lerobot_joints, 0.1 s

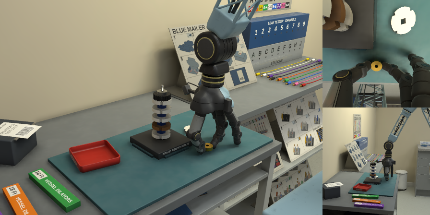R joints 15 23 12 132 -10 26 95, 524 -37 33, 0 0 -100, -1 -100 0, 25, tips 0 -25 176, 30 95 177, 0 24 178, -30 94 176. Torso joints 502. Camera -60 639 505, 70 -60 -38, -65 -76 2
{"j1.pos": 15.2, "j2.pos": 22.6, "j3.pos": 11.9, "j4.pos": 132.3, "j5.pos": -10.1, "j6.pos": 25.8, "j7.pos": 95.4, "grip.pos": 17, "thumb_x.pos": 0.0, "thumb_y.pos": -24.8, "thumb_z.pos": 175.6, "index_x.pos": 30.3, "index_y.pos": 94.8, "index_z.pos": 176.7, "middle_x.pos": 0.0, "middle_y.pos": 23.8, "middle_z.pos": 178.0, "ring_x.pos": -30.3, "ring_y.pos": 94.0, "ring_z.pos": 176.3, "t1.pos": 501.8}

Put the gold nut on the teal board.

{"j1.pos": 15.2, "j2.pos": 22.7, "j3.pos": 11.9, "j4.pos": 132.3, "j5.pos": -10.2, "j6.pos": 25.7, "j7.pos": 95.4, "grip.pos": 17, "thumb_x.pos": 0.0, "thumb_y.pos": -25.5, "thumb_z.pos": 175.5, "index_x.pos": 30.3, "index_y.pos": 95.4, "index_z.pos": 175.9, "middle_x.pos": 0.0, "middle_y.pos": 24.4, "middle_z.pos": 177.9, "ring_x.pos": -30.3, "ring_y.pos": 94.6, "ring_z.pos": 176.1, "t1.pos": 501.6}
